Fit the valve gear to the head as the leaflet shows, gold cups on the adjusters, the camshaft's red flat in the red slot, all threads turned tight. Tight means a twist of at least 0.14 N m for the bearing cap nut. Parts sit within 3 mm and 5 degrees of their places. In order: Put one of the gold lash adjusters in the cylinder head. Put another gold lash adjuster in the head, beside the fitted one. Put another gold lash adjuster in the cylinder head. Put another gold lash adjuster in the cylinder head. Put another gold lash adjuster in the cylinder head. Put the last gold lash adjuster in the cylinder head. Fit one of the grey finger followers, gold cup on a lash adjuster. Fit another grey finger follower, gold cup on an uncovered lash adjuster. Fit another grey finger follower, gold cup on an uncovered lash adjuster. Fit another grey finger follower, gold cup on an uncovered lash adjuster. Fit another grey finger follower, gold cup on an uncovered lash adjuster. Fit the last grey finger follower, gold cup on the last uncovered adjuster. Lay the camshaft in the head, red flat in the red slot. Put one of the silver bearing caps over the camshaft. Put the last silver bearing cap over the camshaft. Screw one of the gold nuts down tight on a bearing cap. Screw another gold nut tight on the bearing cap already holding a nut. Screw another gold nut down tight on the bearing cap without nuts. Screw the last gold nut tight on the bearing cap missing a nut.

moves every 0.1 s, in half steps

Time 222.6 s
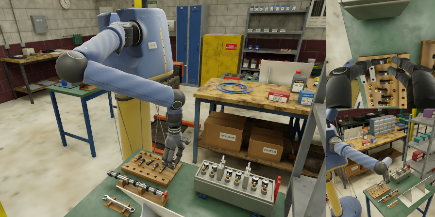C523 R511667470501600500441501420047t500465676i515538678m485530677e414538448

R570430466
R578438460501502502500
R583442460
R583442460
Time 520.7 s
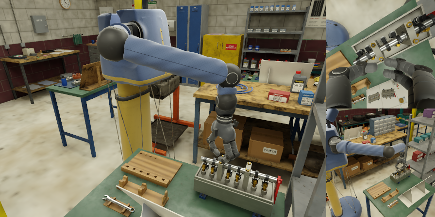C523 R557635436500600501550501413015t500481659i515518660m485518660e454516447

R493410519t500481504i500521506m500521506e487456501
R487410534t500481509i500518508m500520509e486434504
R478422552m500512508e480440505
R475426560i500506504m500506504e477438506
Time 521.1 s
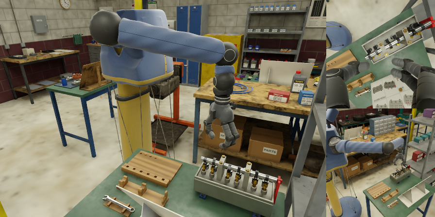C523 R554618442501600501550500413057t500460666i515538667m485539668e449503447

R474436558e478430510
R483452543t500498501e489444509
R489470529t500499500e494466507
R493486514t500500499e502486504
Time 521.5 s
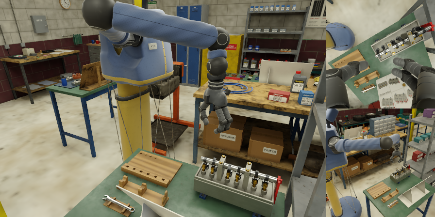C523 R550607451501600501550500413061t500457669i515541669m485541669e445491449

R498494505t500501499
R499496503500500500500
hold
R500496504
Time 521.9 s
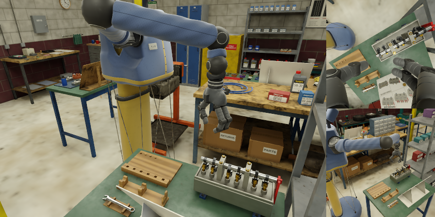C523 R549607452500600501550501413061t500458668i515541669m485541669e445490450

hold
hold
hold
hold
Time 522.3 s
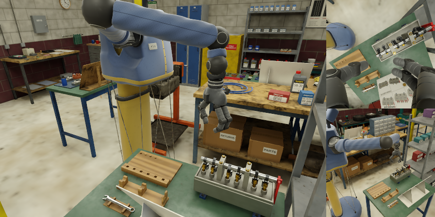C523 R549607452500600501550501413061t500458668i515541669m485541669e445490450

hold
hold
hold
hold
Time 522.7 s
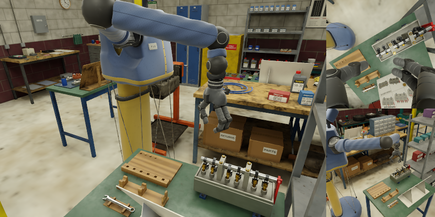C523 R549607452500600501550501413061t500458668i515541669m485541669e445490450

hold
hold
hold
hold
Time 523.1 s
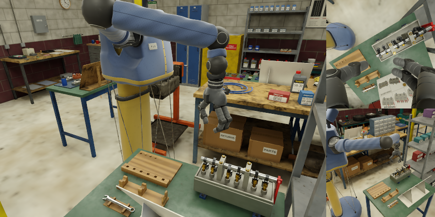C523 R549607452500600501550501413061t500458668i515541669m485541669e445490450

done
